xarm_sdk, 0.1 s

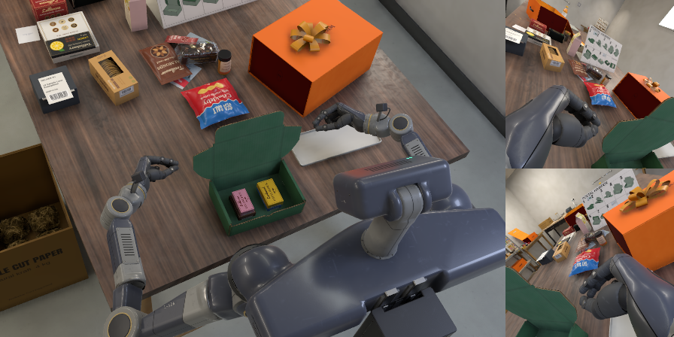R 568 -224 176, 8 92 -38, 100 -8 0, 1, tips 15 37 125, 24 52 126, 7 53 126, -10 40 66, -21 39 59. L 567 223 177, 8 -92 -38, -100 -8 0, 0, tips 15 -43 124, 24 -50 125, 6 -50 125, -10 -41 58, -21 -40 52. Base. Camera -299 502 1496, 49 -30 -82, -39 -91 10
right.set_servo_cartesian([567.9, -224.2, 176.3, -179.4, -67.9, 84.6])
right.set_gripper_position(7)
right.move_thumb(15.5, 36.6, 124.6)
right.move_index(23.7, 52.3, 125.9)
right.move_middle(6.5, 52.6, 125.6)
right.move_ring(-9.7, 39.9, 66.3)
right.move_little(-21.0, 39.3, 59.5)
left.set_servo_cartesian([566.5, 223.3, 176.7, 179.8, -67.9, -85.1])
left.set_gripper_position(0)
left.move_thumb(14.8, -42.6, 123.8)
left.move_index(23.7, -49.6, 125.2)
left.move_middle(5.7, -49.6, 125.0)
left.move_ring(-9.5, -40.6, 57.7)
left.move_little(-21.3, -39.9, 52.5)
base.move(0.0, 0.0, 0.0)

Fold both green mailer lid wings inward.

right.set_servo_cartesian([569.3, -204.7, 176.1, -179.3, -67.9, 84.5])
right.set_gripper_position(0)
right.move_thumb(15.0, 41.6, 124.6)
right.move_index(23.5, 51.4, 125.6)
right.move_middle(6.5, 50.7, 125.5)
right.move_ring(-9.8, 39.8, 66.3)
right.move_little(-20.8, 39.4, 59.5)
left.set_servo_cartesian([567.7, 204.6, 177.1, 179.8, -67.9, -85.2])
left.set_gripper_position(1)
left.move_thumb(16.0, -52.0, 120.5)
left.move_index(21.9, -45.2, 123.5)
left.move_middle(5.4, -45.0, 122.7)
left.move_ring(-10.1, -41.4, 56.5)
left.move_little(-21.0, -40.3, 52.1)
base.move(-0.1, 0.1, 0.0)
